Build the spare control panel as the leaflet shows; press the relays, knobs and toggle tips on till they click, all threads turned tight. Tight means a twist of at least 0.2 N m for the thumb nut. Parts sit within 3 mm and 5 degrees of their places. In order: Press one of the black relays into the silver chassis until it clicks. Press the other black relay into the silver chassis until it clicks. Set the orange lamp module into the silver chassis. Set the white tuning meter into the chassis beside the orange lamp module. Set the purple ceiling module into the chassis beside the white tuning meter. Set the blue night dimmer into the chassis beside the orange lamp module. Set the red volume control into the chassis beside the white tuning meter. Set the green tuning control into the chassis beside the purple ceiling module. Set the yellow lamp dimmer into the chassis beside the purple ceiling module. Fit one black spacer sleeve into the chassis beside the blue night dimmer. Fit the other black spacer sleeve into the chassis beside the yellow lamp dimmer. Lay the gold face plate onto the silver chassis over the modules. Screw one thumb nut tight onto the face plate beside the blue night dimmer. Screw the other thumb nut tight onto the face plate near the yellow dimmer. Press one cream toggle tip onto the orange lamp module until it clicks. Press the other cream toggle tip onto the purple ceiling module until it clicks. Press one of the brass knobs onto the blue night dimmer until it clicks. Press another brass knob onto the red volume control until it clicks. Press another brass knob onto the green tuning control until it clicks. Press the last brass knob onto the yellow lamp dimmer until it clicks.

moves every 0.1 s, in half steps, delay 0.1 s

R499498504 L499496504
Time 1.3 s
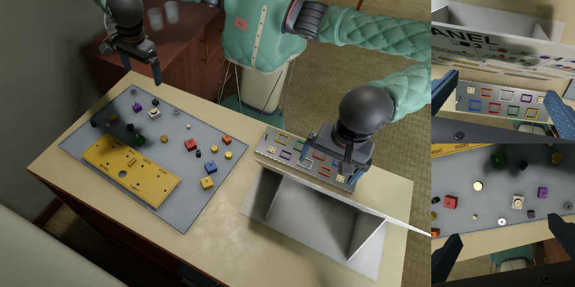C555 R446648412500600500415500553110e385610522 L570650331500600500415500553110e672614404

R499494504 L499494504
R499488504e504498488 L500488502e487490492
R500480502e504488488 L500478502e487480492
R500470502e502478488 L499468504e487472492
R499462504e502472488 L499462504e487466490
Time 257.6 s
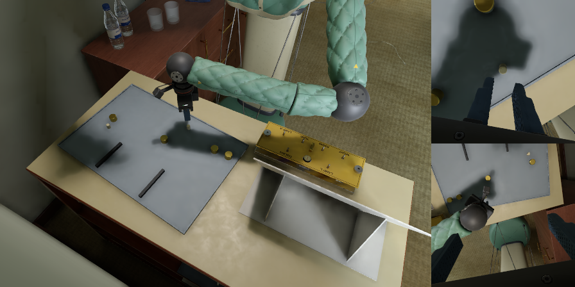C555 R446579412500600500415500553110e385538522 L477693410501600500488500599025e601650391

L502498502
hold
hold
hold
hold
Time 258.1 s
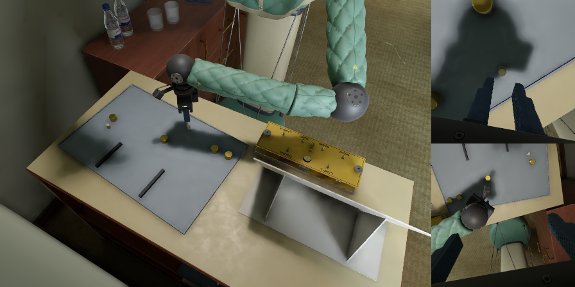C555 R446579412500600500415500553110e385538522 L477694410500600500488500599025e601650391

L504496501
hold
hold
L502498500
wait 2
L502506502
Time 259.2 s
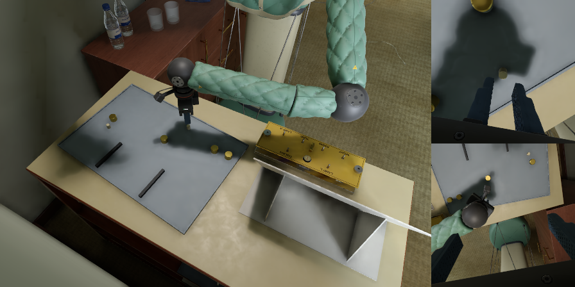C555 R446579412500600500415500553110e385538522 L477698410500600500488500599025e602651392

L502544502e496520512
L502528502498498502500e495514507
L502516500
L502506500500500500500
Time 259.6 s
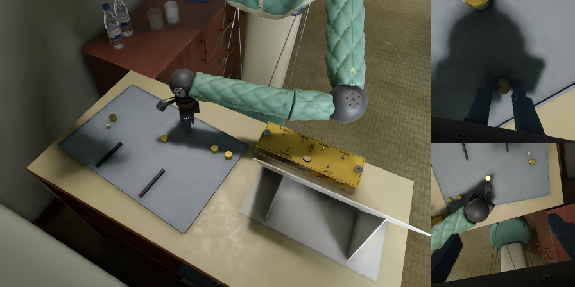C555 R446579412500600500415500553110e385538522 L477708410500600500488500599025e602654394

L502500502
hold
L500498502500500500475
hold
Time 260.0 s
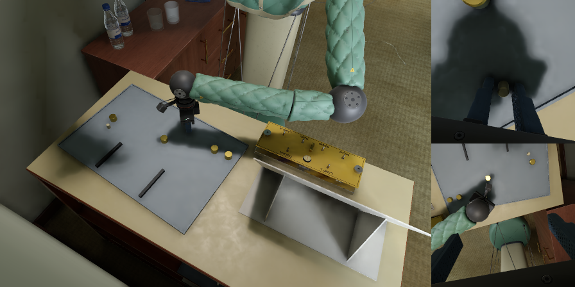C555 R446579412500600500415500553110e385538522 L477709410500600500488500599025e602655394

hold
hold
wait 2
L502486500
L502472500
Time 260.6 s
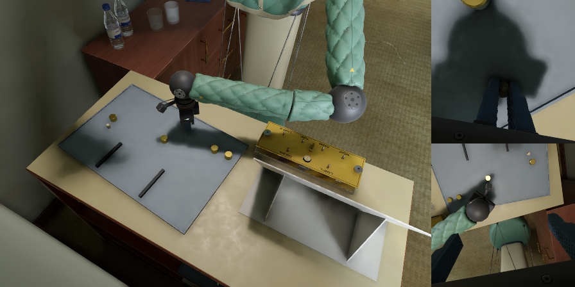C555 R446579412500600500415500553110e385538522 L477709410500600500488500599012e602655394

L502452502
L502438502
L504436499
L510442498
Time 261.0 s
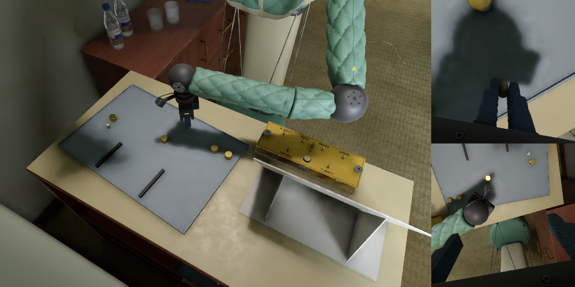C555 R446579412500600500415500553110e385538522 L477699410500600500488500599012e602650392

L521454495500498500500
L532460489
L545468483500496500500
L556474480500492500500
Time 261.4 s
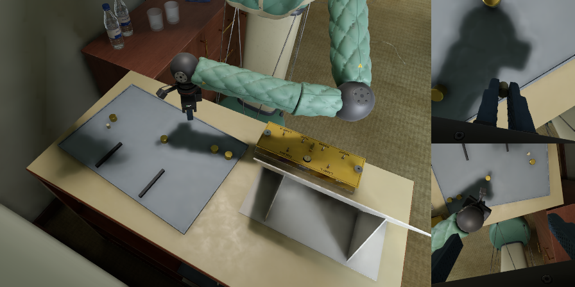C555 R446579412500600500415500553110e385538522 L481691408500600500487500599012e605648390

L571482472500488500500
L579488470500484500500e575484501
L592496465500478500500e586482505
L601498461500474500500
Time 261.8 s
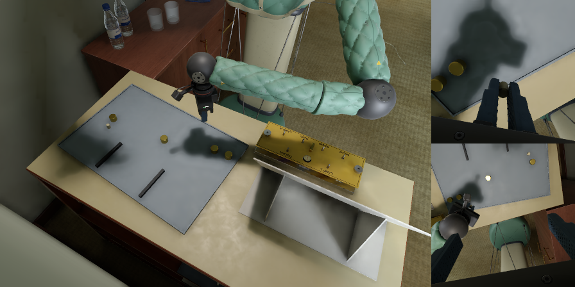C555 R446579412500600500415500553110e385538522 L495687403500600500479500598012e620645390

L608498458500470500500
L608496458500470498500
L610498458500470498500
L605498459500470500500
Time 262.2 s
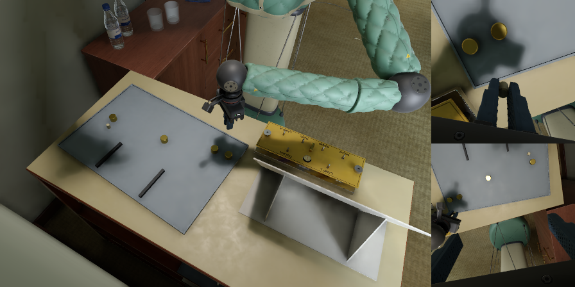C555 R446579412500600500415500553110e385538522 L517687393500600500459500591012e643640393

L603496459500470500500
L605496459500470498500e587460527
L605498459500470498500
L603498461500470500500
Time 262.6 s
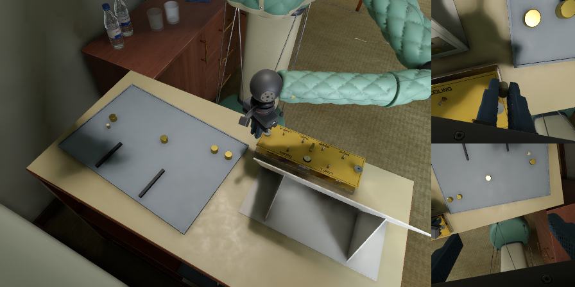C555 R446579412500600500415500553110e385538522 L539687384500600500440500580012e665632399

L603498461500470500500
L607496460500470500500
L608496458500470500500
L605496459498472500500
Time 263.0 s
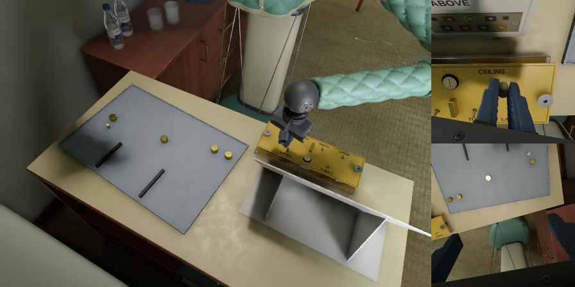C555 R446579412500600500415500553110e384538522 L562687375500600501424500565012e683622408

L605496459498476498500
L603498461500480498500
L590500465500486500500
L573504473500492500500
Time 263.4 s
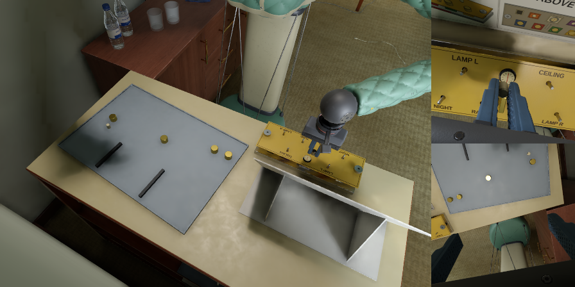C555 R446579412500600500415500553110e384538522 L586687365500600501413500549012e700608419

L547506481
L528506490
L512502498
hold
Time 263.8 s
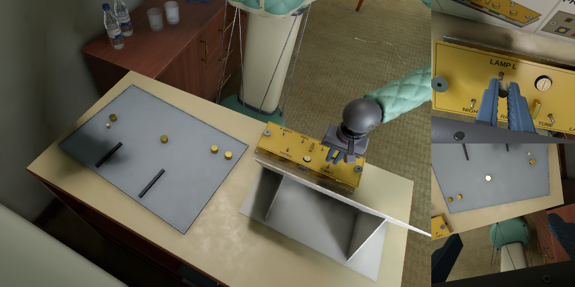C555 R446579412500600500415500553110e384538522 L595689361500600501412500547012e703605421

hold
hold
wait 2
L497496504
hold
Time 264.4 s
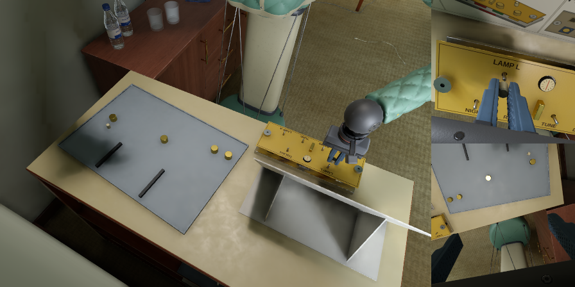C555 R446579412500600500415500553110e384538522 L596689361500600500412500547012e703605422

L497496504
hold
hold
L499502504
L499508504
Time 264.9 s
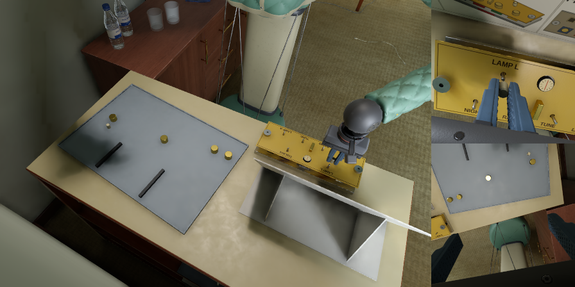C555 R446579412500600500415500553110e384538522 L595689361500600500412500547012e703605421

L499514504
L499514504
L500512502
L500508502
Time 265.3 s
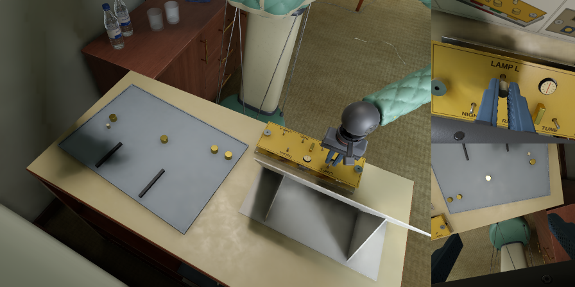C555 R446579412500600500415500553110e384538522 L595692361501600501412500547012e702606421

L500506502
L500504502
L500504502
L499508504
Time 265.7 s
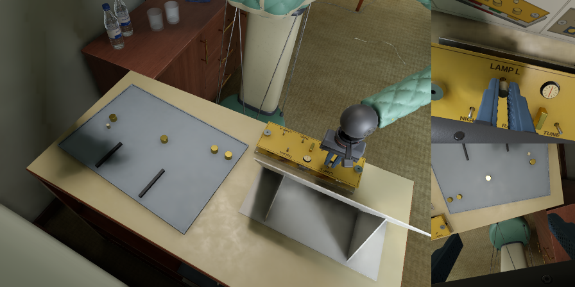C555 R446579412500600500415500553110e384538522 L595694361500600501412500547012e702607421

L499510504
L499512504
L500514502
L499516504
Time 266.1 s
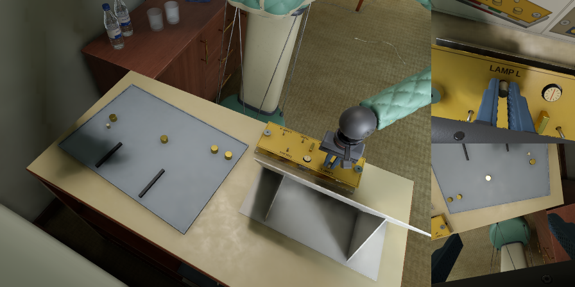C555 R446579412500600500415500553110e384538522 L595696361500600500412500547012e702608421

L499518504
L499516504e489510490
L499512504
hold
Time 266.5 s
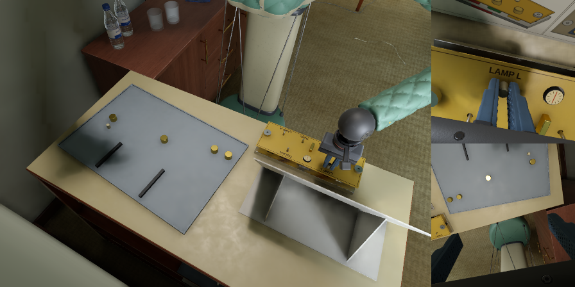C555 R446579412500600500415500553110e385538522 L595698361500600500412500547012e701608421

hold
L499508504
L499502504
L499496504
L499490504
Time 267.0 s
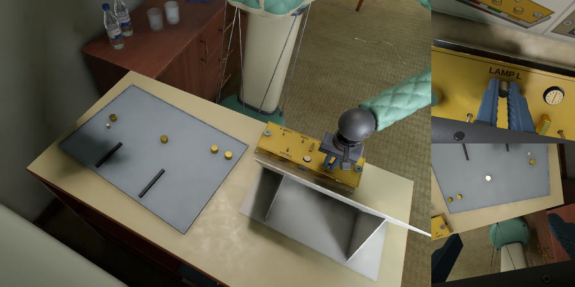C555 R446579412500600500415500553110e385538522 L595698361500600500412500547012e701608421

L499488504
hold
hold
hold
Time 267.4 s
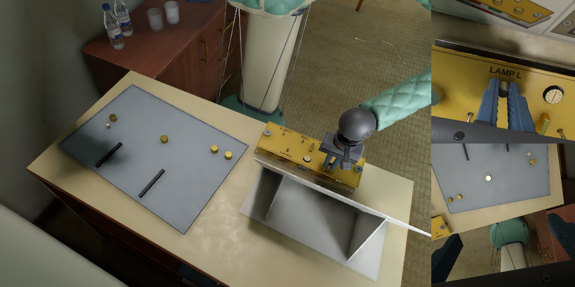C555 R446579412500600500415500553110e384538522 L595697361501600500412500547012e702607421

L499496504
L499500504500500502510
hold
hold
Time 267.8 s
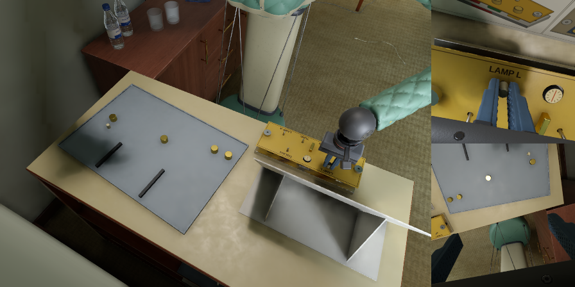C555 R446579412500600500415500553110e384538522 L595697361500600500412500547023e702607421

hold
L500496502
L500486502
L500476502
L495464503
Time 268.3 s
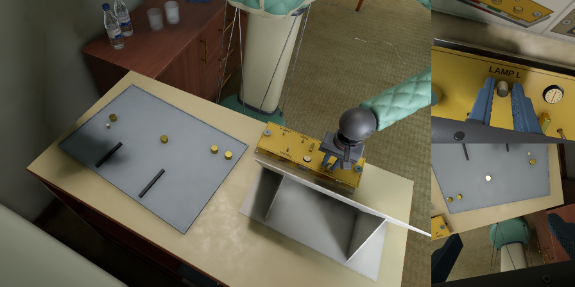C555 R446579412500600500415500553110e384538522 L595697361500600500412499547022e702607421

L489460504498498500503
L474464508
L453472515500500498500
L428480521
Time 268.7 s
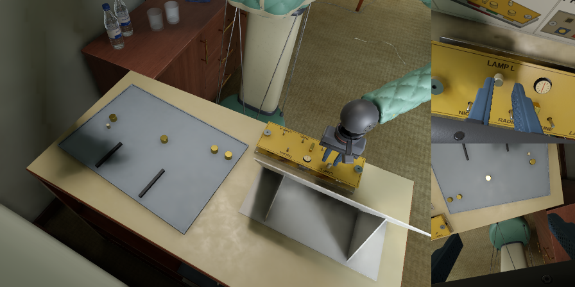C555 R446579412500600500415500553110e384538522 L593690362500600500411500546025e702606421

L409486525
L399492527
L390494530
L390496530e415562449
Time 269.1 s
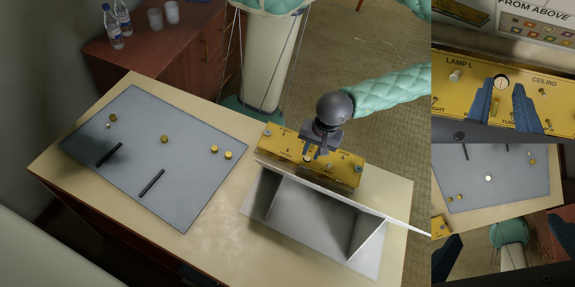C555 R446579412500600500415500553110e384538522 L572687367501600500412500547025e688619411

L390496532e410558450
L390496530e404558453
L388498532e399558456
L388498532
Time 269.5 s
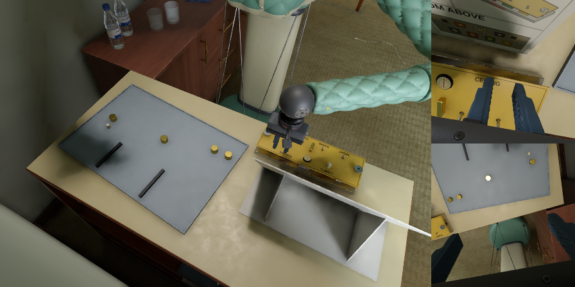C555 R446579412500600500415500553110e385538522 L549687373501600500412500547025e669630401

L390498530
L391496528
L390496530500500502500
L388496532
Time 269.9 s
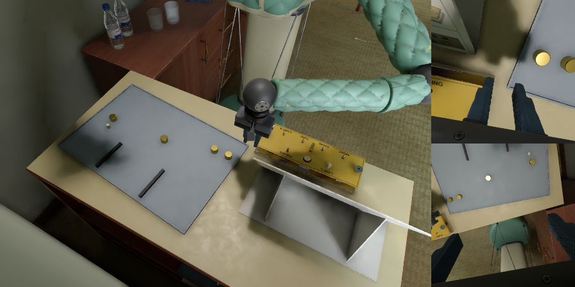C555 R446579412500600500415500553110e385538522 L529687378501600500412500547025e654637396

L388496532e382532476
L390496530e384524478
L392498530
L390496530
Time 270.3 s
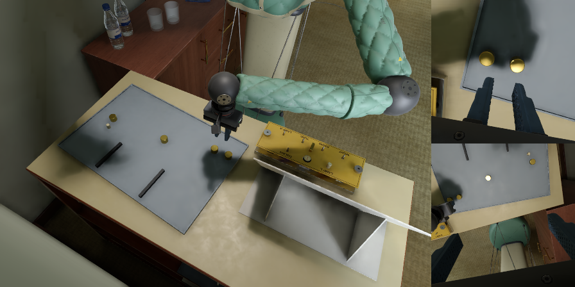C555 R446579412500600500415500553110e385538522 L502687385500600500411500547025e625645391

L390496532
L390496530
L390496530
L392498530e382504504
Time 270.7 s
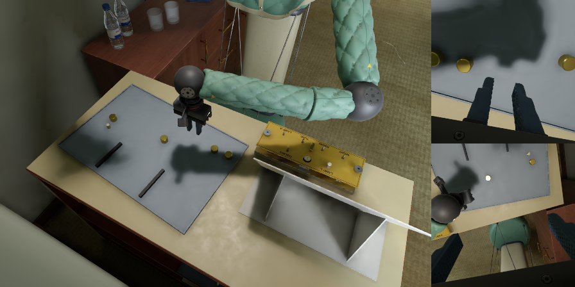C555 R446579412500600500415500553110e385538522 L482687390500600500411500547025e607648390

L394496531
L390496530
L393498528
L391496528
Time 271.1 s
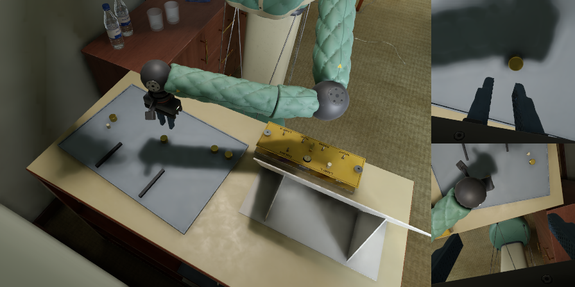C555 R446579412500600500415500553110e385538522 L456688397501600500411500547025e578649393

L395496529
L392496530e384486531
L395496529e388482534
L391494528e383478539
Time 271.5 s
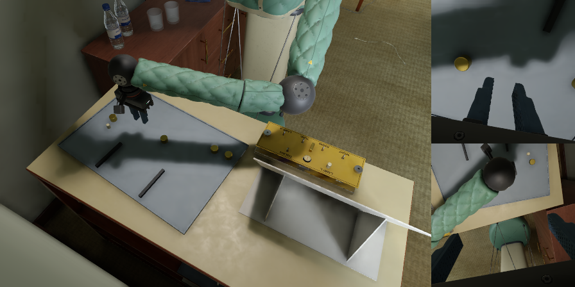C555 R446579412500600500415500553110e385538522 L432687403501600500411500547025e555646399

L395498529
L405500524
L417506524
L435514518
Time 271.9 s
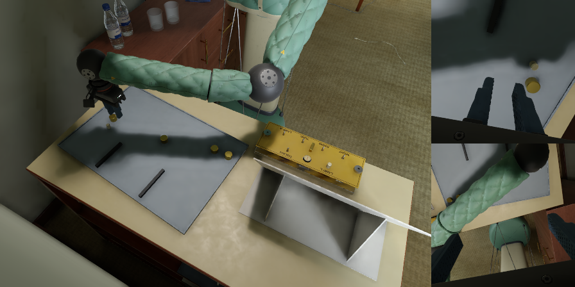C555 R446579412500600500415500553110e385538522 L413688408501600500412500547025e539644406

L454520513
L475522506
L490518502
L500510500
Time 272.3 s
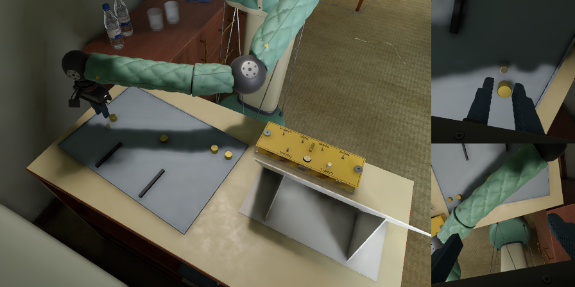C555 R446579412500600500415500553110e385538522 L401693411501600500411500547025e528643413

hold
hold
L502496502
hold
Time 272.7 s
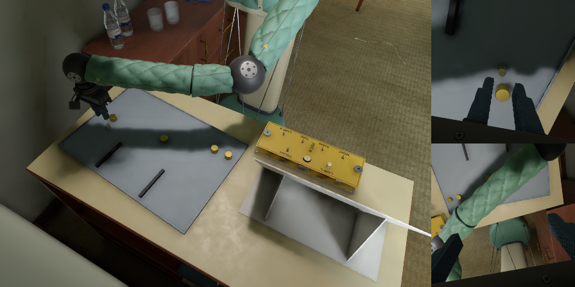C555 R446579412500600500415500553110e385538522 L401694411500600500412500547025e528643413

hold
L504496501
L506496499
hold
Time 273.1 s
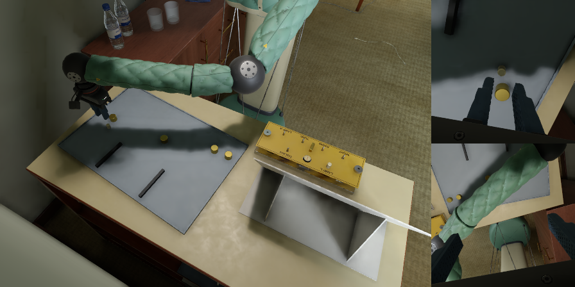C555 R446579412500600500415500553110e385538522 L401694411500600500412500547025e528643413

hold
hold
L504506503
L504518501
L504538501e488508514
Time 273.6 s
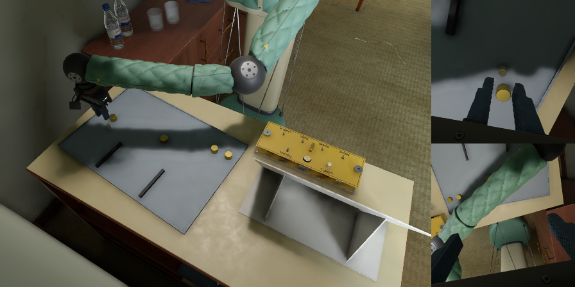C555 R446579412500600500415500553110e385538522 L401695411500600500412500547025e528645414

L504550501
L504550503
L504544503
L502528500
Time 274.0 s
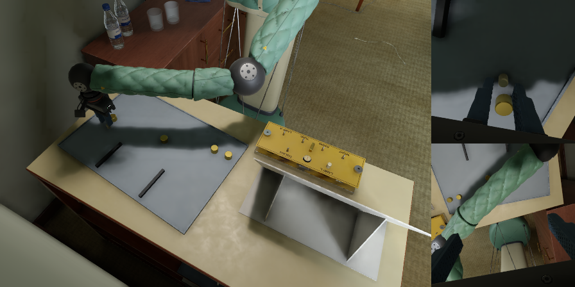C555 R446579412500600500415500553110e385538522 L401705411500600500412500547025e529648416

L502514500
L502504502
hold
hold
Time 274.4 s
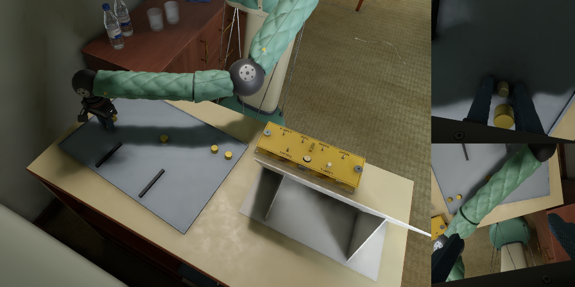C555 R446579412500600500415500553110e385538522 L401709411500600500412500547025e528649417

L504496501500500500475
hold
hold
hold
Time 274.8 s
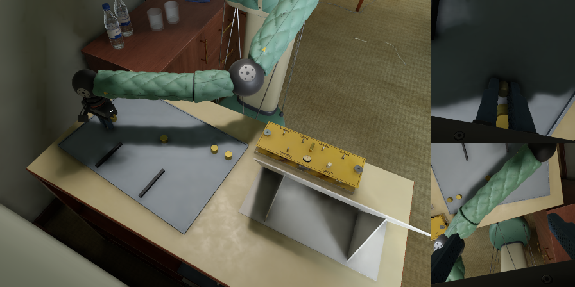C555 R446579412500600500415500553110e385538522 L401709411500600500412500547013e528649416

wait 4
L502486500
L502472500
L502450500
L504438503
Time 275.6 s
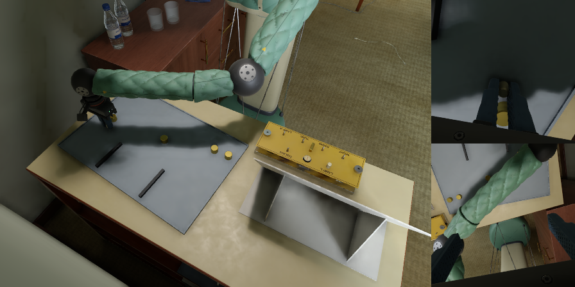C555 R446579412500600500415500553110e385538522 L401706411500600500412500547013e529647415

L508436501e489472490
L512442500
L523452495
L537460496
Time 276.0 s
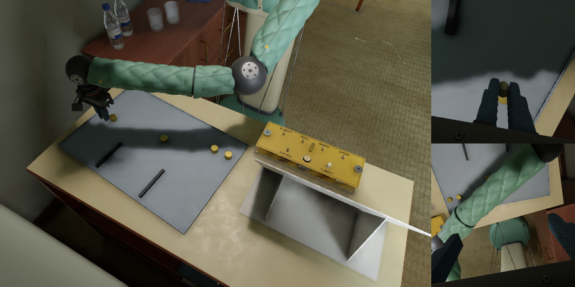C555 R446579412500600500415500553110e385538522 L402695411500600500412500547013e529644412

L550468489
L563474487
L577482485
L589490485e570512468
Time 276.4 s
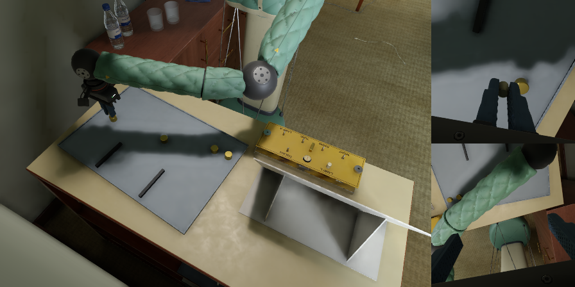C555 R446579412500600500415500553110e385538522 L413688408500600500412500547013e542645405

L602494481e582512466
L608496480e590514467
L617498477e600516471
L616498479e599514475
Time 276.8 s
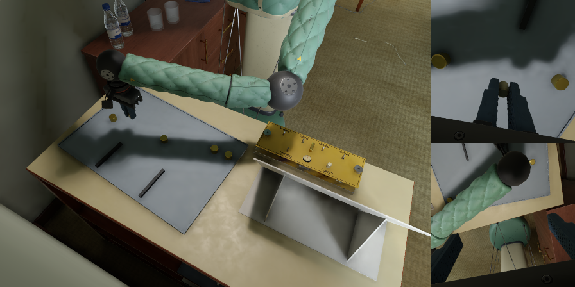C555 R446579412500600500415500553110e385538522 L435687404500600500412500547013e563648397

L617496477
L619498478
L614498479
L614498479
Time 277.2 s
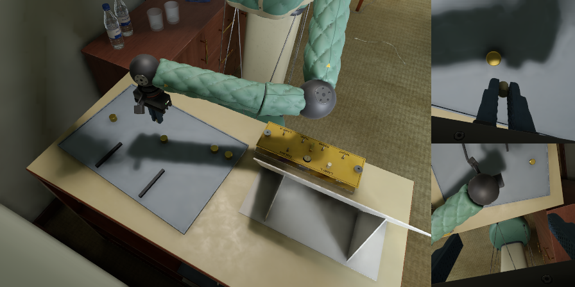C555 R446579412500600500415500553110e385538522 L456687400500600500412500547013e581650393

L617498477e607494490
L617498477e606490492
L617498477e606488498
L614500479
